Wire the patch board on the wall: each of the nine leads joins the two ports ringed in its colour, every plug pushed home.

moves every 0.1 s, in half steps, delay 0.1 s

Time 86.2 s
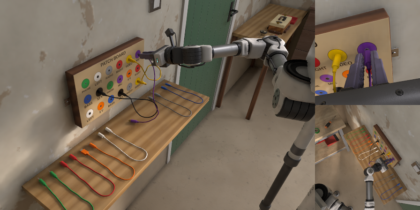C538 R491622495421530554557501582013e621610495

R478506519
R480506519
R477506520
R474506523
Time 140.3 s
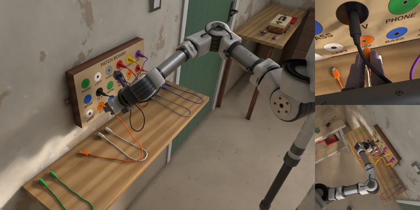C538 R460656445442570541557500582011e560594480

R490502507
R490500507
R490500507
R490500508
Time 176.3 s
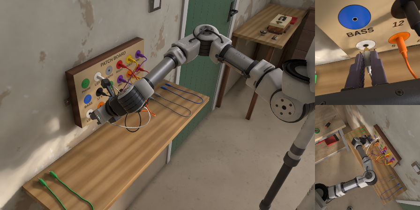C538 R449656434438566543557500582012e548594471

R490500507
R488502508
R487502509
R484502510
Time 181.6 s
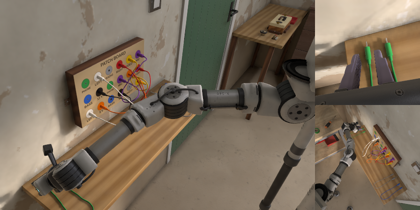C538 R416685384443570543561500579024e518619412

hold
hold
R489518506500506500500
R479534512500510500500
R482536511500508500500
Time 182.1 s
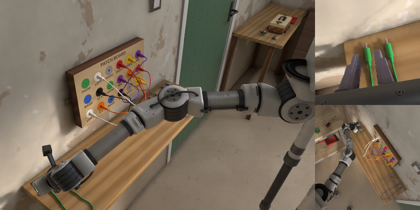C538 R414687385445570545563500577024e518621410

R488526508500504500500
R494512504
hold
R500502500
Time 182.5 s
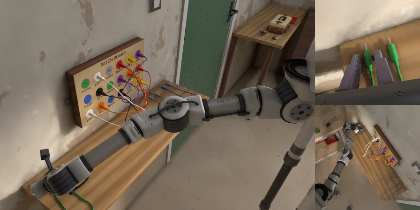C538 R412692386446570547565500576024e519625403

hold
R500502500500500500476
hold
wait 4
R501500498
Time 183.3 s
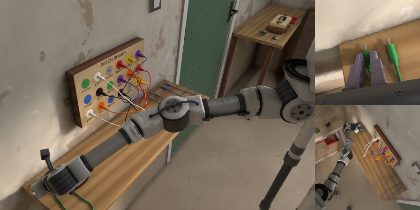C538 R412692387446570547565500576010e519625403

R502492496
R504482495
R510474492
R514470489
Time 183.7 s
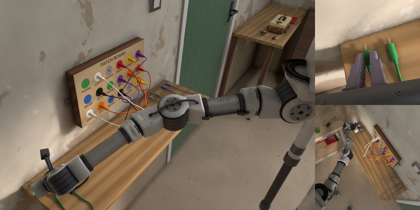C538 R412690386446570547565500576010e518624404

R514474489
R513484491
R507492494
hold
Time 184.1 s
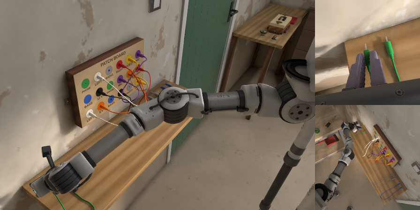C538 R415685383446570546565500576010e518620407

hold
hold
R509476504500498500500
R520450509498496499500
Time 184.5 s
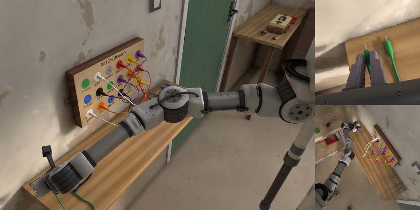C538 R416684383446570546565500576010e518620407

R529426518498496499500
R537414524501494498500
R543412531501494498500e516446580
R544414538499496497500e523446579
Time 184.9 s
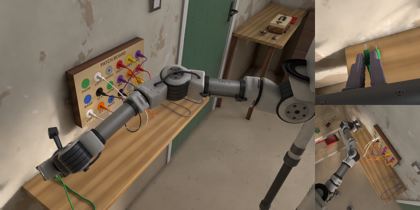C538 R423667387444570544562500579010e519609421

R544416542e527446572
R547418546501498498500
R547422550501496498500
R547424555
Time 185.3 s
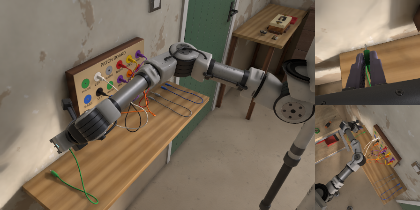C538 R433649397443571542559500580010e524597437

R550428558
R553432562500498500500
R552438568
R551444572
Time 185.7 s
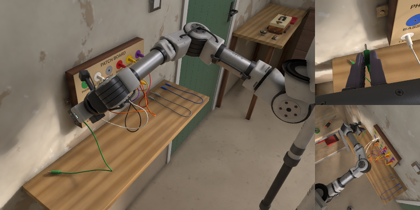C538 R444633410442571541558500582010e535586452

R547452579e565476565
R539460584502500501500
R519476575503500503500
R500490557504500506500
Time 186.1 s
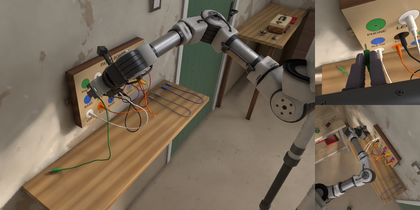C538 R453624427441570541558500582010e549580467

R494498532
R497500512502500501500
hold
hold
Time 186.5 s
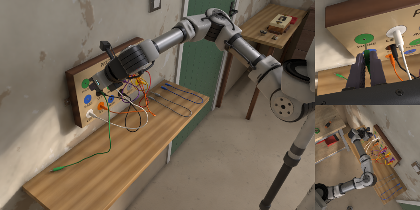C538 R453623433440568542557500582010e553580470

hold
R497500501
R493500501
R490500502
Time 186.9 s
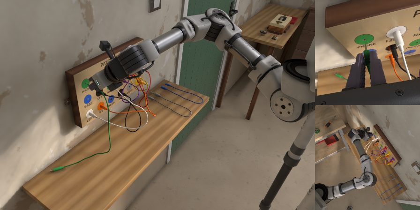C538 R452623433440568542557500582010e553580470

R491500505
R490500507
R490500508
R490500507
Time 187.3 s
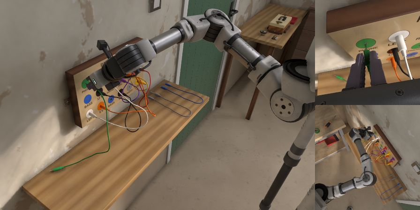C538 R450623434440568542558500582010e552580470

R488500508
R488500508
R485500509
R485500509
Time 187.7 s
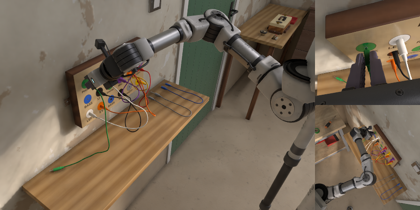C538 R449623435441568542558500582010e552580469

R482500510
R481500513
R477500516
R475500517
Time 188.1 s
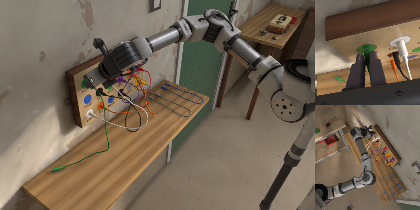C538 R448623436441569542558499582010e551581469

R497502501500500500500
R497500501501500503500
hold
R497500503501500503500
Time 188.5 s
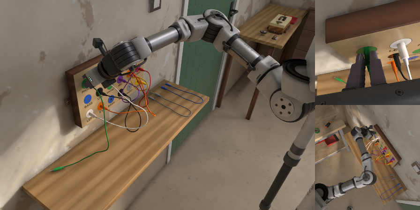C538 R448623436441569542558499582010e551580469

hold
hold
R500500500500500500500
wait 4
R500500500500500500519
hold
hold
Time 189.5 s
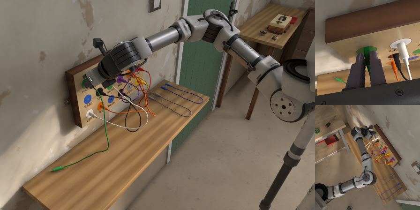C538 R448623436441569542558499582010e552580469

hold
hold
hold
R503494493501500503500e498510504
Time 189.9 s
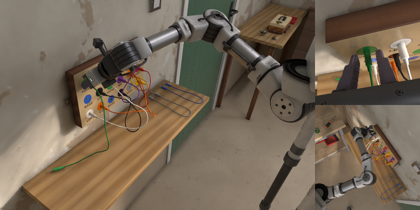C538 R448623436441569542558499582029e552580469

R515480476501498503500e497518505
R522478453499494502500e496510500
R522490429500488500500e489500491
R514512412501484498500
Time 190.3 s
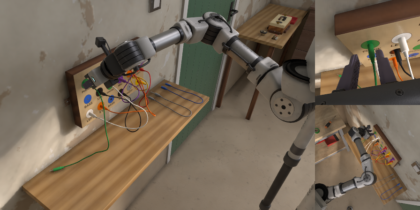C538 R450620431439568541556500583029e551583470

R502534409498482499500
R492552417498482499500
R486564425498482499500
R481570432500480500500
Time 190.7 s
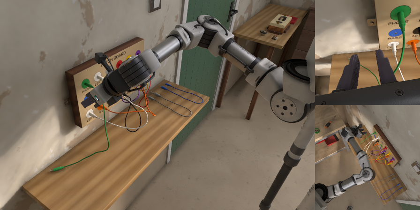C538 R452626412435569532545500589029e545585465

R478576442501482498500
R475580449500484500500
R474584457498484499500
R471586467498484499500
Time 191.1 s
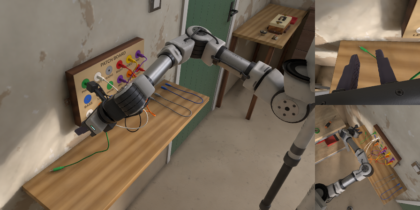C538 R447643398432569524533500594029e537593459

R469588477500486500500
R467588485500488500500
R467588496500488500500
R470582504500490500500
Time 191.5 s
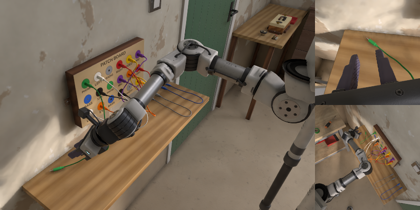C538 R440662393430569516523500597029e533603455

R474566508500494500500
R483542508499496502500
R494518504
hold
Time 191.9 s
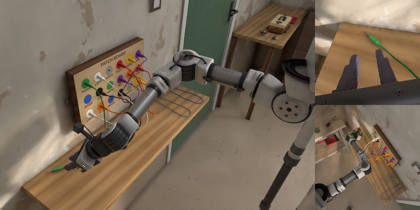C538 R434676394429569513518500598029e531612454

R500498500
hold
R492502503501498498505
R478510510499492497500
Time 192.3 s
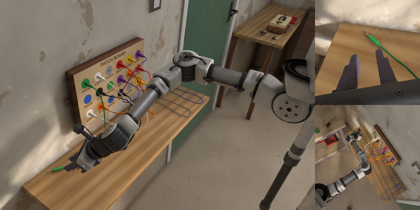C538 R434677394429569512517500599029e532612454

R461518517499486497500
R449528525501482498500
R449530525501480498500
R459522523499484497500
